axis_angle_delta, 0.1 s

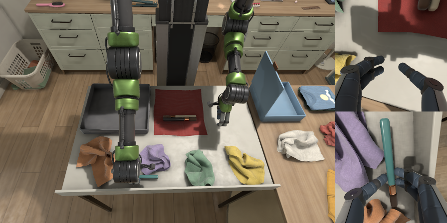R 554 -212 24, 12 0 -99, 99 -5 12, 12, tips 0 -15 145, 12 14 147, -12 14 147. L 300 192 59, 22 0 -97, -97 0 -22, 27, tips 0 23 145, 12 -21 147, -12 -21 147. Base. Camera 780 -110 868, -55 4 -83, 3 100 3

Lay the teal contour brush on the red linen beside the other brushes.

right position: -0.8 0.2 3.0; rotation: 0.03 -1.00 0.00 6.0; gripper: 0.0; thumb: 0.0 1.1 -0.4; index: 0.0 -1.0 -0.4; middle: 0.0 -0.9 -0.3
left position: 0.0 0.0 0.0; gripper: 2.7; thumb: 0.0 0.0 0.0; index: 0.0 0.0 0.0; middle: 0.0 0.0 0.0
base: 0.0 0.0 0.0
